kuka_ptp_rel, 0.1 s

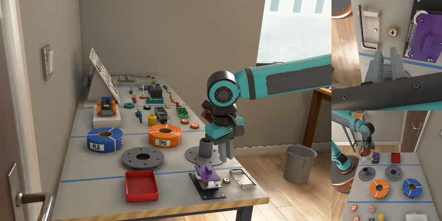R joints 14 -5 110 -7 85 54, 538 -147 83, -18 -9 -98, 90 39 -20, 14. Base. Camera 818 615 494, -11 -94 -32, -99 10 4

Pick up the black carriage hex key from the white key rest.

PTP_REL {A1 -0.84, A2 -1.54, A3 1.62, A4 -2.45, A5 -1.95, A6 -10.13}
